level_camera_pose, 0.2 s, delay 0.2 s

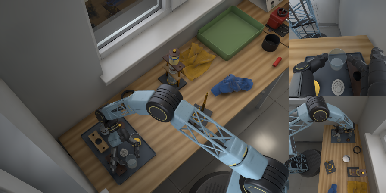R -145 1476 460, 43 59 -69, -85 0 -53, 50, tips 0 -39 176, 30 108 170, 0 34 178, -30 108 170. Camera 1564, -4 87 49, 100 5 0
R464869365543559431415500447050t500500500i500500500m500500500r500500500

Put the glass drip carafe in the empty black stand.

R467849367529559425407500464036t500512497i500499500m500481495r500499500
